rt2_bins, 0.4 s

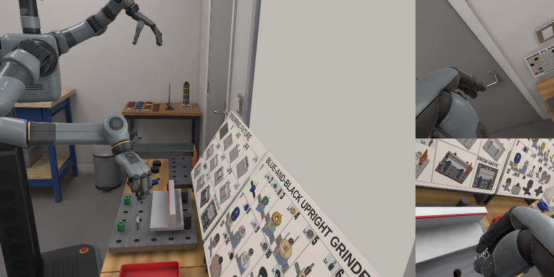R 328 -575 947, -1 -1 -100, 39 -92 0, 5, tips 17 36 123, 24 58 125, 6 57 125, -14 42 56. L 512 33 1384, 0 0 -100, -100 0 0, 96, tips 17 13 122, 29 -106 123, 6 -107 125, -18 -107 121. Base. Camera 159 -1385 1412, 41 85 -32, 91 -42 4

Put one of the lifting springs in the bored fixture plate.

0 116 99 118 129 128 119 255 128 128 128 128 128 128 128 128 128 128 128 128 128 128 128 128 128 128 0 128 128 128 128 128 128 128 128 128 128 128 128 128 128 128
